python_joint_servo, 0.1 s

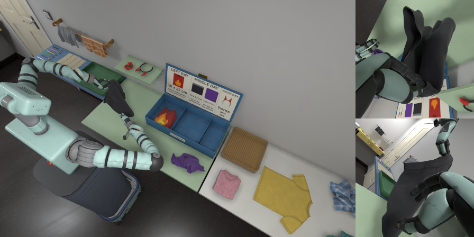R joints 40 67 -71 122 42 0 17, 363 -84 269, 24 53 -82, 33 75 58, 44, tips 12 11 104, 18 68 105, 3 67 105. L joints 82 65 -74 124 79 -60 -67, 487 100 441, 94 -19 -28, 34 48 81, 0, tips 12 -38 102, 18 -45 106, 4 -44 105. Torso joints 423. Base. Camera -83 -767 1385, 48 28 -83, 51 -86 1
right.servo_j([0.694, 1.166, -1.239, 2.125, 0.739, 0.002, 0.291])
right.gripper.move(0.044)
right.move_thumb(0.012, 0.011, 0.104)
right.move_index(0.018, 0.068, 0.105)
right.move_middle(0.003, 0.067, 0.105)
left.servo_j([1.432, 1.138, -1.287, 2.160, 1.374, -1.042, -1.167])
left.gripper.move(0.000)
left.move_thumb(0.012, -0.038, 0.102)
left.move_index(0.018, -0.045, 0.106)
left.move_middle(0.004, -0.044, 0.105)
torso.move(0.423)
base.move(0.000, 0.000, 0.000)

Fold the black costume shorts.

right.servo_j([0.782, 1.154, -1.352, 2.099, 0.719, 0.073, 0.278])
left.servo_j([1.432, 1.139, -1.286, 2.164, 1.373, -1.043, -1.164])
left.move_thumb(0.017, -0.062, 0.088)
left.move_index(0.016, -0.023, 0.094)
left.move_middle(0.004, -0.035, 0.100)
